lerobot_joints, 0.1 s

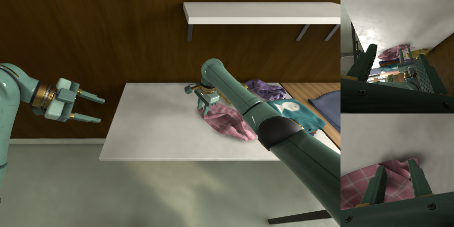R joints 73 10 -46 55 87 -124 137, 640 -153 798, 0 0 -100, 91 42 0, 34. L joints 38 40 -1 114 124 -118 -23, 500 242 941, 25 -67 -70, 94 0 34, 61. Torso joints 237. Base. Head 0 48. Camera 190 0 1269, 67 0 -74, 0 -100 0
{"right_j1.pos": 73.0, "right_j2.pos": 9.8, "right_j3.pos": -45.8, "right_j4.pos": 54.7, "right_j5.pos": 86.7, "right_j6.pos": -123.5, "right_j7.pos": 137.0, "right_grip.pos": 31, "left_j1.pos": 37.7, "left_j2.pos": 40.0, "left_j3.pos": -1.1, "left_j4.pos": 113.6, "left_j5.pos": 124.0, "left_j6.pos": -118.3, "left_j7.pos": -22.8, "left_grip.pos": 55, "t1.pos": 236.7, "forward.pos": 0.0, "left.pos": 0.0, "turn_left.pos": 0.0, "pan.pos": 0.1, "tilt.pos": 47.9}

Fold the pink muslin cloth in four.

{"right_j1.pos": 73.4, "right_j2.pos": 11.0, "right_j3.pos": -45.4, "right_j4.pos": 57.2, "right_j5.pos": 90.1, "right_j6.pos": -127.4, "right_j7.pos": 134.4, "right_grip.pos": 37, "left_j1.pos": 37.7, "left_j2.pos": 40.0, "left_j3.pos": -1.0, "left_j4.pos": 113.6, "left_j5.pos": 124.0, "left_j6.pos": -118.3, "left_j7.pos": -22.9, "left_grip.pos": 55, "t1.pos": 236.7, "forward.pos": 0.0, "left.pos": -0.1, "turn_left.pos": 0.0, "pan.pos": 0.1, "tilt.pos": 47.9}
